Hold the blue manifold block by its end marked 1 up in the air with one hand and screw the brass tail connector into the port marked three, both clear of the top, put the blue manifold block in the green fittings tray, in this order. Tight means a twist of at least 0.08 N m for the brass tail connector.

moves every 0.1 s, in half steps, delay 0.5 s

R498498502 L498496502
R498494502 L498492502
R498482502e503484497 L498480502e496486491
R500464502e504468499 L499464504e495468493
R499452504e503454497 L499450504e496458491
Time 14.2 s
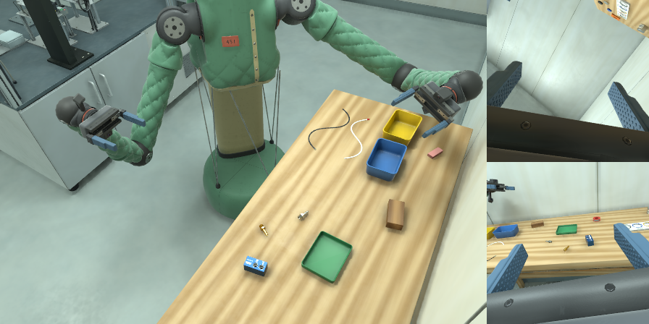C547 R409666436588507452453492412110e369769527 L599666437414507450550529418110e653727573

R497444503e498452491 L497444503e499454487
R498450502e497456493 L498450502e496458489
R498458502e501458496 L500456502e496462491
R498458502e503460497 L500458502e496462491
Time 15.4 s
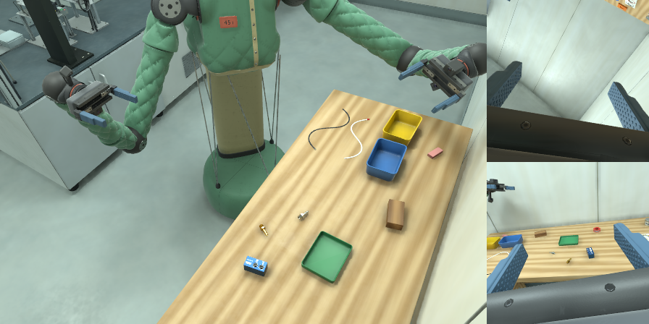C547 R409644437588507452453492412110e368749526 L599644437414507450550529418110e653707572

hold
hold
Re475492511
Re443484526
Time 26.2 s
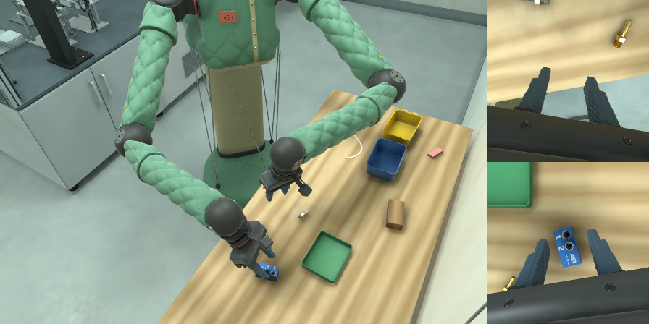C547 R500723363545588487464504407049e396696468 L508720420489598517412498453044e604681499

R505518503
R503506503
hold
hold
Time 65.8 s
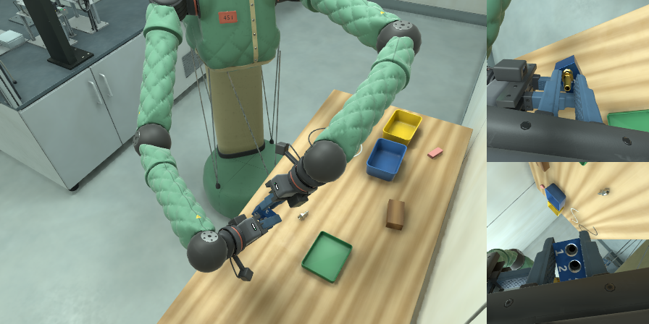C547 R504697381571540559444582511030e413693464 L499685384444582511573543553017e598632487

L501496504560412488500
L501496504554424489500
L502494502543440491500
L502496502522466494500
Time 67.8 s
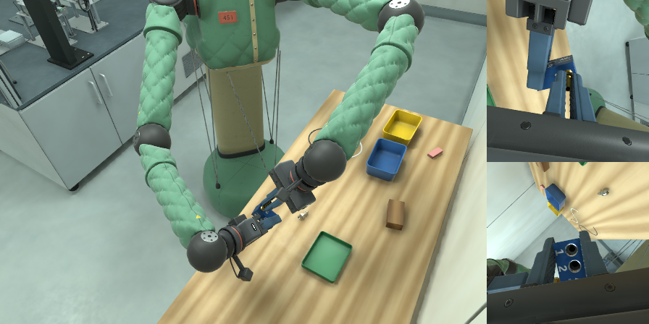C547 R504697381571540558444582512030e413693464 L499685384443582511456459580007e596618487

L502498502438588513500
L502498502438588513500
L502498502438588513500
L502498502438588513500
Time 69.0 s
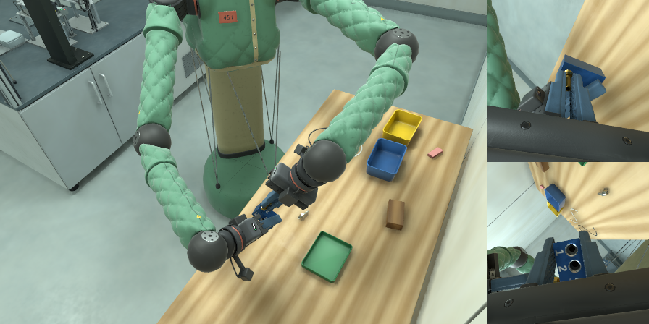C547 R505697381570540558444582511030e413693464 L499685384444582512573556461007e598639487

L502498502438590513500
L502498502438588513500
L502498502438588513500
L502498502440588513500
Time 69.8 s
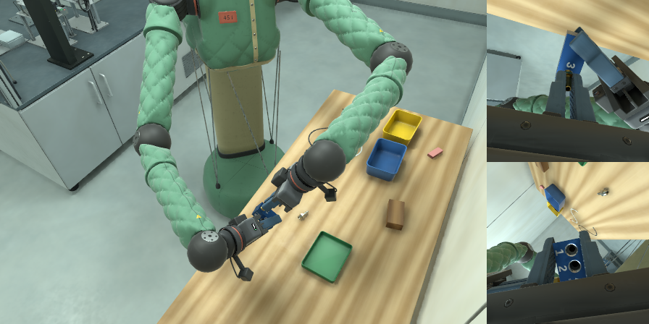C547 R505698381570541558444582511030e413693464 L499685384444582511455481413007e596650487

L502498502457560509500
L502498502476534505500
L502498502491512502500
hold
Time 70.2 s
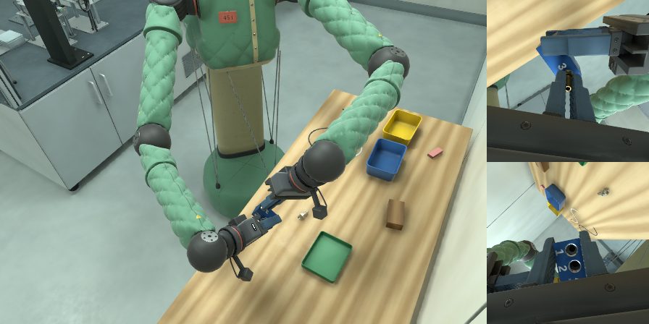C547 R504698381570540558444582512030e413693464 L499685384444582512419447475007e595653487

hold
L502498502500500500514
hold
hold
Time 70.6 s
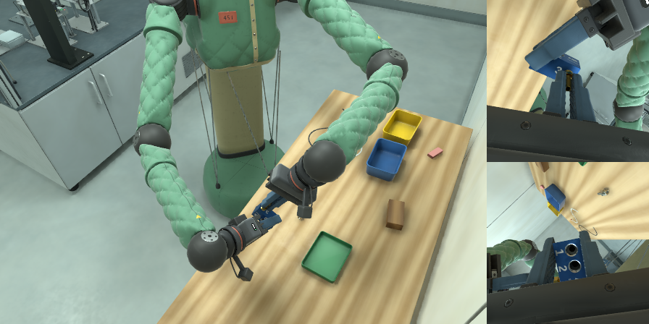C547 R504697381570540558444582512030e413693464 L499685384443582512421442520007e595655487

L502496502500498500500
L500496502513478497500
L499496504539442492500
L501496504556418488500
L502496502560412488500
L502496502562410489500
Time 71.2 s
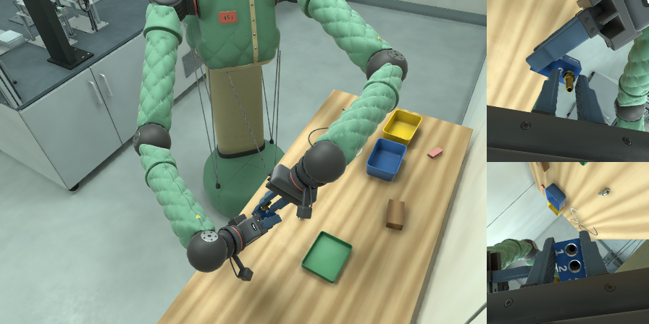C547 R504697381571540558444582511030e413693464 L499685384444582512421442521021e595656487

L502498502562410489500
L502496502562412489500
L501496504562410487500e482484490
L501496504560412487500
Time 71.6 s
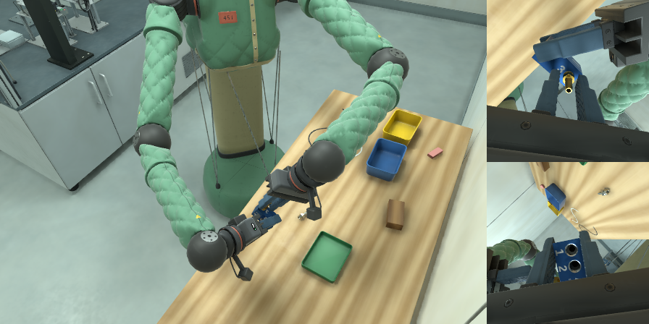C547 R504697381571540559444582511030e413693464 L499685384444582511418448476021e595654487

L501496504562410487500
L499498504560412488500
L500498502560410488500
L502496502560412488500e482480490
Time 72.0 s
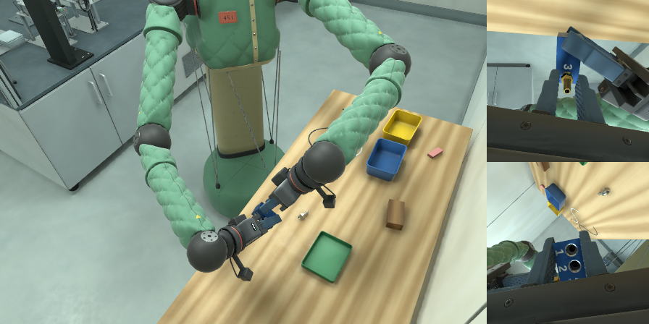C547 R504697381571540559444582511030e413693464 L499685384443582512456482412021e596651487

L501496504562412487500
L501496504560412487500
L499498504560410487500
L500498502560410488500
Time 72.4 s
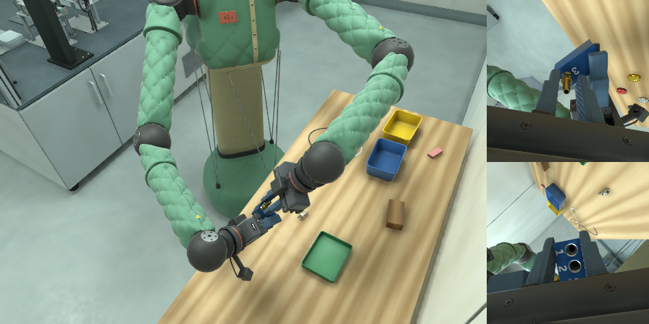C547 R504697381571540559444582511030e413693464 L499686384444582512522528407021e597646487

L502496502562410489500
L502498502562412487500
L502496502562410487500
L499494504562410487500
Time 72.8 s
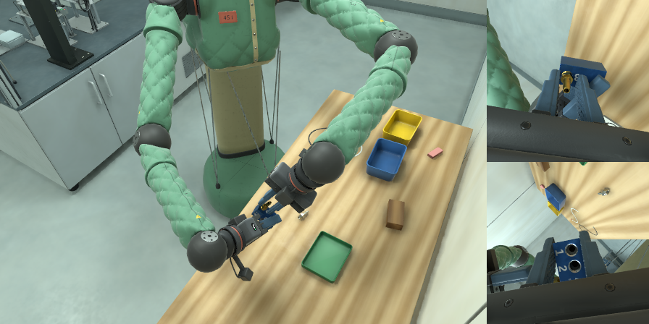C547 R504697381571540559444582511030e413693464 L499686384444582512574556462021e597640486

L501498504560412487500
L501498504560412488500
L501498504560412488500e472478488
L502496502562412487500
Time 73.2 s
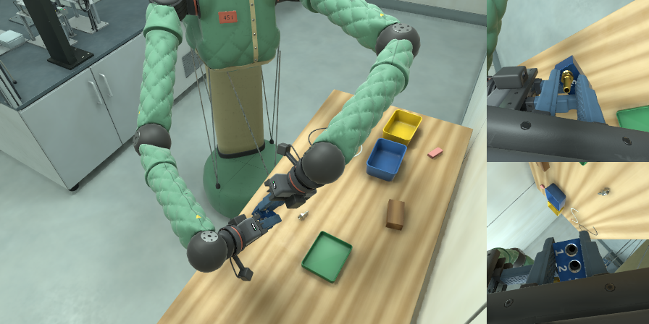C547 R504697381571540559444582511030e413693464 L499686384444582512577547542021e597635486

L500494502560412487500
L502496502556418488500
L503498503547430490500
L502498502534450493500
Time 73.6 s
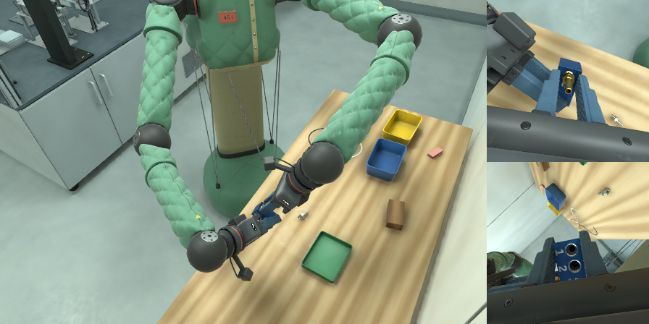C547 R504697381571540559444582511030e413693464 L498686384443582511529507595021e597628486

L501496504515478497500
hold
hold
L502496502500500500479
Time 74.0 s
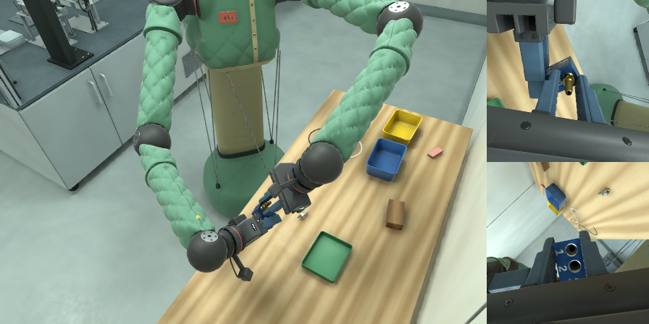C547 R504697381571540559444582511030e413693464 L498686384444582512465464586021e595619486

hold
hold
hold
hold
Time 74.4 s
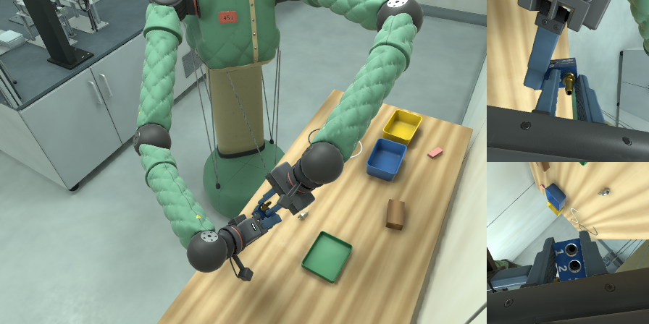C547 R504697381571540559444582511030e413693464 L498686384444582511446453570021e594616486

hold
L502498502485520503500
L502498502461554508500
L502498502446576511500
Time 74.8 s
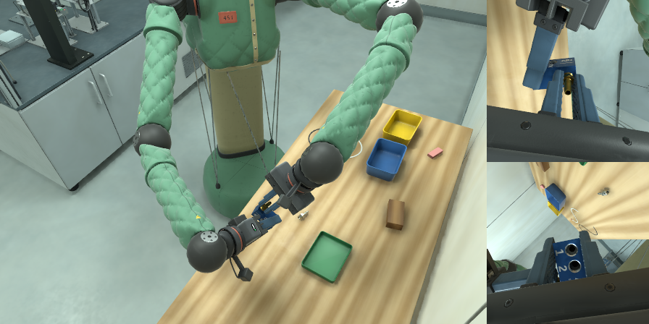C547 R504697381571540559444582512030e413693464 L498686384444582512446453570013e594616486

L503498503444580512500
L503498503442584512500
L502498502442582512500
L502498502442582512500
L502498502442582512500
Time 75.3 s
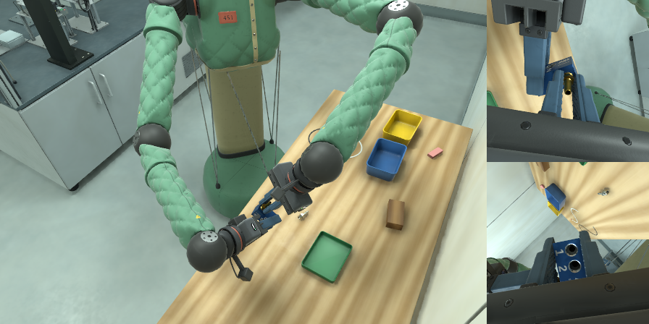C547 R504697381571540559444582511030e413693464 L498686384444582512463462585013e595619486

L502498502442582512500
L502498502442582512500
L502498502442582512500
L502498502442582512500
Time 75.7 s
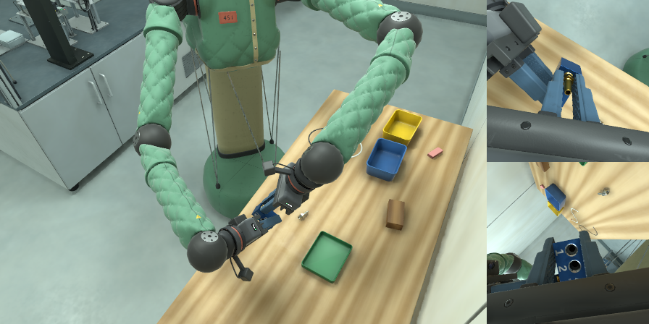C547 R504697381570540559444582511030e413693464 L498686384444582512532509594013e597627486

L502498502442582512500
L500498502442582512500e475534491
L500498502442582512500
L502498502442582512500
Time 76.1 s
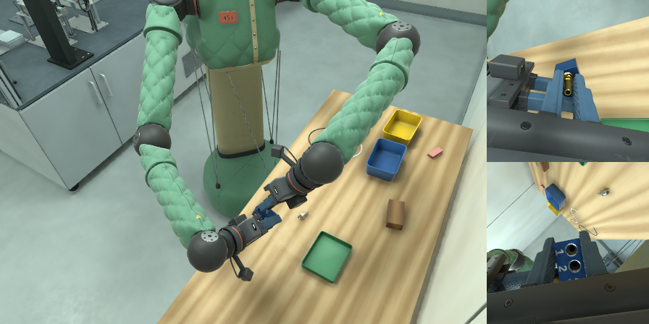C547 R504697381570540558444582511030e413693463 L498686384444582512576546545013e597634486

L502498502442584512500
L502498502442582512500
L502498502442582512500
L502498502442582512500
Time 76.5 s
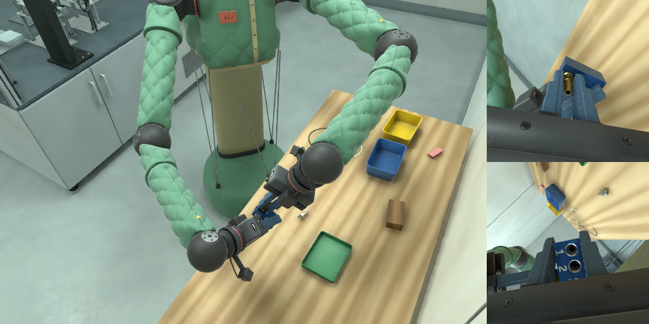C547 R504697381570540558444582511030e413693464 L498686384444582512577557470013e597640486

L502498502442582512500
L502498502442582512500e475520491
L502498502442582512500
L502496502442582512500
